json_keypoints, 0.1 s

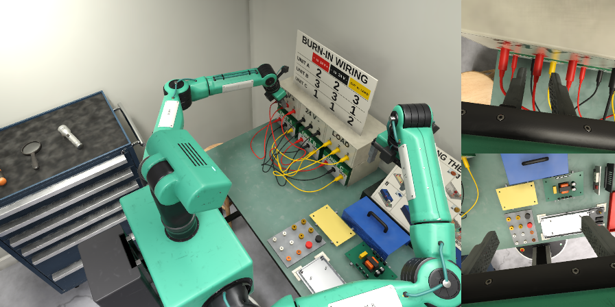R 645 -95 1216, 0 0 -100, 0 -100 0, 110. L 738 533 996, 41 1 -91, 1 -100 0, 30. Base. Camera 1 -417 2004, 29 60 -75, 86 -50 -7
{"right": {"points": [645.1, -94.4, 1336.0, 644.8, -29.6, 1215.9, 644.8, -159.6, 1216.1]}, "left": {"points": [688.5, 532.2, 1104.8, 738.4, 507.9, 995.5, 737.8, 557.9, 995.6]}, "base": [0.0, 0.0, 0.000]}

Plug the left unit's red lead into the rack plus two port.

{"right": {"points": [644.3, -94.6, 1335.9, 644.2, -29.7, 1215.8, 644.2, -159.7, 1216.0]}, "left": {"points": [646.0, 524.7, 1125.3, 695.6, 500.3, 1015.9, 695.1, 550.3, 1016.0]}, "base": [-0.1, 0.0, -0.001]}
